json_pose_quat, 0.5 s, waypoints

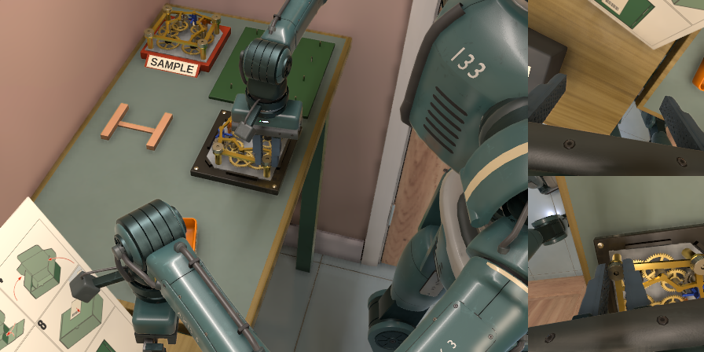R 336 -189 65, -2 1 -100, 99 -16 -2, 18. L 456 205 137, 0 0 -100, 0 -100 0, 110. Base. Camera 331 665 940, 1 -68 -73, -100 -3 1
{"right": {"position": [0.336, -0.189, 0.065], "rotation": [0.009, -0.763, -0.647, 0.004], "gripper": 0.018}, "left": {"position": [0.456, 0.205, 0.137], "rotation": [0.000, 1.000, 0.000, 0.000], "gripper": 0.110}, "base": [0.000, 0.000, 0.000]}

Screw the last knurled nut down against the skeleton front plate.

{"right": {"position": [0.336, -0.191, 0.066], "rotation": [-0.002, -0.994, -0.105, 0.007], "gripper": 0.000}}
